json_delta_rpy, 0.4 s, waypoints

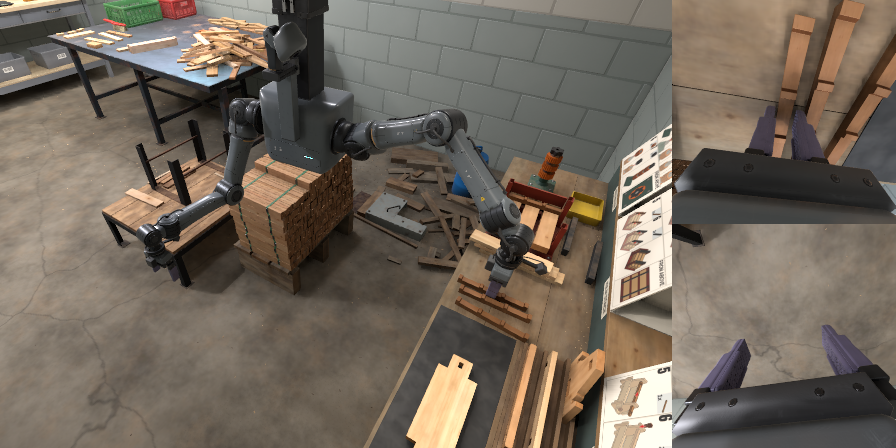R 537 -357 604, 0 0 -100, 0 100 0, 94. L 265 801 876, 0 0 -100, 99 -10 0, 25. Base. Camera 1106 679 1746, -67 -33 -66, -45 89 2

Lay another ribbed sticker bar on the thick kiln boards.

{"right": {"position": {"x": -0.3, "y": -0.2, "z": 0.2}}, "left": {"position": {"x": 0.0, "y": 0.0, "z": -9.0}, "rotation": {"roll": 0.0, "pitch": -0.1, "yaw": 0.0}}, "base": {"forward": -0.1, "left": 0.0, "turn_left": 0.0}}
